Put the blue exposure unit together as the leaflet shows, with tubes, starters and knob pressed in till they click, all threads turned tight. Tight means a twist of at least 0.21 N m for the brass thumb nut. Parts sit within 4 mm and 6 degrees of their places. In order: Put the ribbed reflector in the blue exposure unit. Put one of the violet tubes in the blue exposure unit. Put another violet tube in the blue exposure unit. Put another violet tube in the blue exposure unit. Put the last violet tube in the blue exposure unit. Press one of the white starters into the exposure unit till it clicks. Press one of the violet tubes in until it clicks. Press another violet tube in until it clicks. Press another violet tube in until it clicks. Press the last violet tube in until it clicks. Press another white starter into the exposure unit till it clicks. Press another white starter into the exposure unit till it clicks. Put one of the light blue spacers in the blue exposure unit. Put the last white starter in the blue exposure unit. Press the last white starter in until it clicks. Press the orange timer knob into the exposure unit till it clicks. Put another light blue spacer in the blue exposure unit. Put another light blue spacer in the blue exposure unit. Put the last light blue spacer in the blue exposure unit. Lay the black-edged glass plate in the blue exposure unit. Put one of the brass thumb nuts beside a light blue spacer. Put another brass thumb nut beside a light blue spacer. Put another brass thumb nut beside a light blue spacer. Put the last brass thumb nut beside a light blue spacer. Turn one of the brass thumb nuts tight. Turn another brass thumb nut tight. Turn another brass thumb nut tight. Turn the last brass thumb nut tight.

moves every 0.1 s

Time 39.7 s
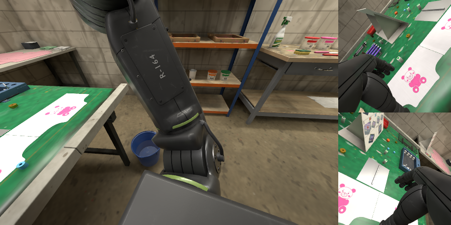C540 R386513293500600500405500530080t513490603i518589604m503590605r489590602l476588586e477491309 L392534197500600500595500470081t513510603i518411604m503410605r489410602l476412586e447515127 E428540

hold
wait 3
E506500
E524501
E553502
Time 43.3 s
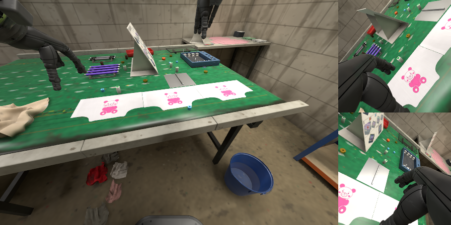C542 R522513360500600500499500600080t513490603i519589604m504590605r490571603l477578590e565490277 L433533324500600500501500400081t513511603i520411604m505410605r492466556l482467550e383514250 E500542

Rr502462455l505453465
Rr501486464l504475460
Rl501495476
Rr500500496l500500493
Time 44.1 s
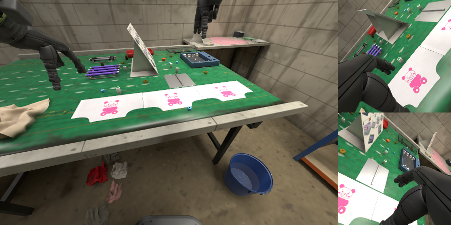C542 R523512360500600500499500600080t513489603i520589604m505590605r491534555l482532551e565491277 L433533324500600500501500400081t513511603i520411604m505410605r492466556l482467550e383515249 E500542

R501475498l500500499e499477501 L501474498e501476501
R501468498e498474501 L501468499e502472501
R501467499e497474502 L501467499e502471501
R501470499e498474502 L501470499e501472501
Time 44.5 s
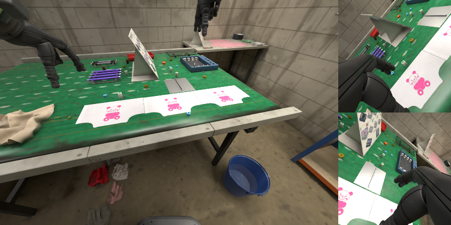C542 R523511359500600500499500600080t513489603i520589604m505590605r491534555l482532551e565490277 L433532324500600500501500400081t513511603i520411604m505410605r492466556l482467550e384514250 E500542

R501473499e499474501 L501472499e500473501
R501474499e500474501 L501473499e500474500
R501474499e500474501 L501473499e500474500
R501473499e500474501 L501473499e500473500
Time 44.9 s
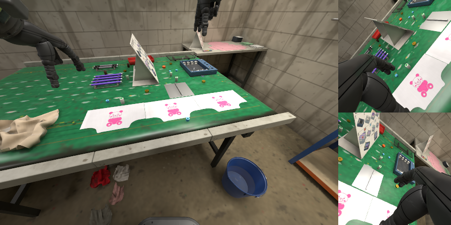C542 R523511359500600500499500600080t513489603i520589604m505590605r491534555l482532551e565491277 L433531324500600500501500400081t513511603i520411604m505410605r492466556l482467550e384515250 E500542

R501472499e500474501 L501472499e500473500
R501473499e500474501 L501473499e500473500
R501473499e500474501 L501473498e500474501
R501474499e500474501 L501474498e500474500
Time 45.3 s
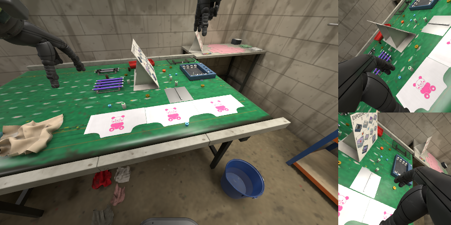C542 R523511360500600500499500600080t513489603i520589604m505590605r491534555l482532551e565491277 L433531324500600500501500400081t513511603i520411604m505410605r492466556l482467550e384515250 E500542

R501478499e501474500 L501478499e499476500
R501485498e502479500 L501484499e499481500
R501492498e502488500
hold
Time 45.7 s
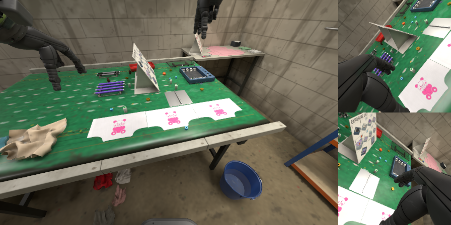C542 R523513359500600500499500600080t513489603i520589604m505590605r491534555l482532551e566490277 L433533324500600500501500400081t513511603i520411604m505410605r492466556l482467550e383514250 E500542

hold
hold
B501500500
B506501502
B514503505
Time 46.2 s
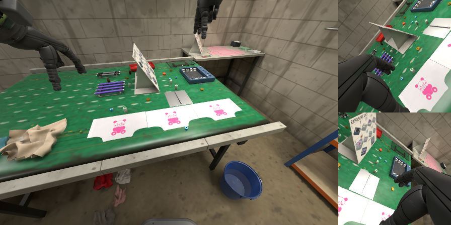C542 R522512360500600500499500600080t513489603i520589604m505590605r491534555l482532551e565490278 L433533324500600500501500400081t513511603i520411604m505410605r492466556l482467550e383514250 E500542

B522505508
B530506511
B537508514
L500500500 B543509516
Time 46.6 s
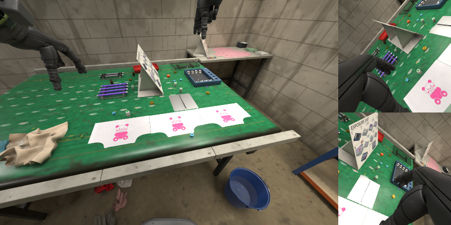C542 R522513360500600500499500600080t513489603i520589604m505590605r491534555l482532551e565490278 L433533324500600500501500400081t513511603i520411604m505410605r492466556l482467550e383514250 E500542

B548510517
B552511519
B555513521
B557513521
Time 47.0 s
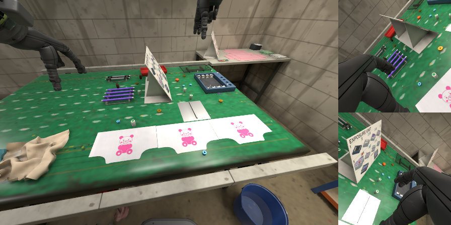C542 R522513360500600500499500600080t513489603i520589604m505590605r491534555l482532551e565490278 L433533324500600500501500400081t513511603i520411604m505410605r492466556l482467550e383514250 E500542

B559513521
B559513522
B558513522
B555512520
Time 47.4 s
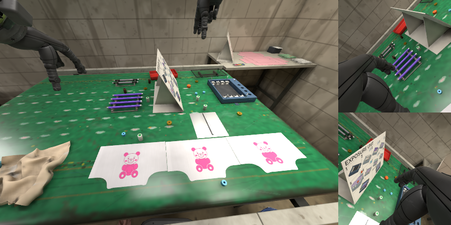C542 R522513359500600500499500600080t513489603i520589604m505590605r491534555l482532551e565490277 L433533324500600500501500400081t513511603i520411604m505410605r492466556l482467550e383514249 E500542

B552512519
B548511518
B542509516
B536507513
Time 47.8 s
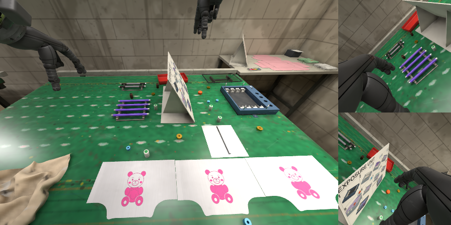C542 R522513359500600499499501600080t513489603i520589604m505590605r491534555l482532551e566490276 L433533324500600500501500400081t513511603i520411604m505410605r492466556l482467550e383514249 E500542

B529506510
B522505508
B514503505
hold
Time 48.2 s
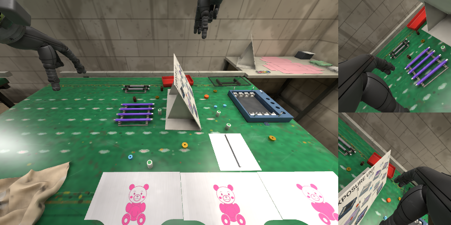C542 R523513359500600499499501600080t513489603i520589604m505590605r491534555l482532551e566490276 L433533324500600500501500400081t513511603i520411604m505410605r492466556l482467550e383514248 E500542

hold
hold
hold
hold
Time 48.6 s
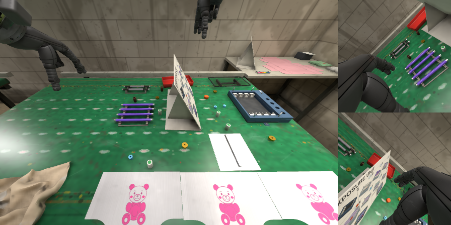C542 R522512359500600500499500600080t513489603i520589604m505590605r491534555l482532551e565490278 L433533324500600500501500400081t513511603i520411604m505410605r492466556l482467550e383514250 E500542

R507512496500494500500t500502501i500495501m500498500 L503511509t500498501i500505501m500502500e500504510
R514523488500487500500t500507501i500490501m500492500e537508496 L506522517t500493501i500511501m500508500e500506516
R524538480500479500500t500511501i500486501m500488500e560518496 L510536528t500489501i500514501m500512500
R530548476500474501500t500512501i500488500m500488500e573532498 L513547536t500488501i500512500m500512500
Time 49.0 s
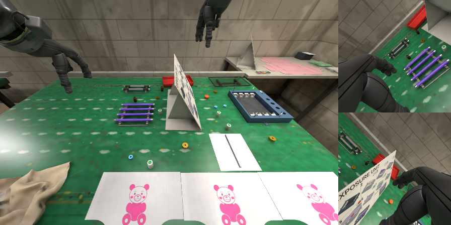C542 R526519357501600500487500599073t513496604i520579606m505583605r491534555l482532551e576493276 L435540329500600500501500400073t513504604i520421606m505417605r492466556l482467550e384516254 E500542

R534555474500470501500t500512500i500489500m500488500 L514554541t500488500i500511500m500512500e507509535
R534558472500468501500t500512500i500489500m500488500 L514557543t500488500i500511500m500512500e509511538
R533559471500468500500t500512500i500488500m500488500 L513557544t500488500i500512500m500512500e511514541
R533559470499468500500t500512500i500488500m500488500 L513557543501499500500t500488500i500505500m500512500e514515542
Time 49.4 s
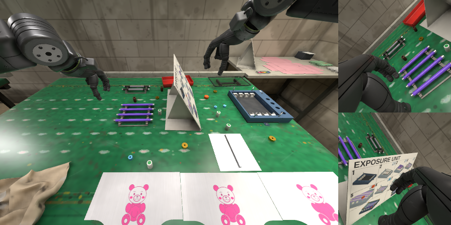C542 R537539348500600500453500588044t513510605i520565606m505568605r491534555l482532551e600507273 L438558344500600499501499400044t513490605i520435606m505432605r492466556l482467550e386518266 E500542

R534559471499468500500t500511500i500494500m500489500 L513557543t500491500i500505500m500505500e516517543
R534559472499467500500t500509500i500495500m500495500 L514557544t500497500m500505500
R534559472499467500500t500503500m500496500 L514557544i500501500m500501500e520524543
R534560472499468500500m500499500 L513558544t501489497i500507498m500508498r500500499l500500499
